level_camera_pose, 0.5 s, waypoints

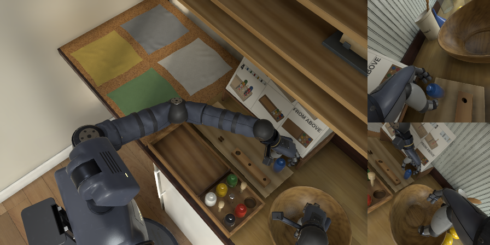R 370 1129 292, 0 100 0, 56 0 83, 69, tips 15 5 124, 24 89 125, 6 89 126, -10 40 66, -21 39 59. L 366 1248 555, 0 100 0, -99 0 10, 53, tips 15 -13 124, 24 -81 125, 6 -81 125, -10 -40 66, -21 -39 60. Base. Camera 1332, 0 87 50, 100 0 0
R592782323500600500556500583069t500500500i500500500m500500500r500500500l500500500 L592812389500600500401500510053t500500500i500500500m500500500r500500500l500500500 B500500500

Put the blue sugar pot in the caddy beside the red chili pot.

R592782323500600500556500583070i500499500r500500499 L592816389500600500401500510053i500501500
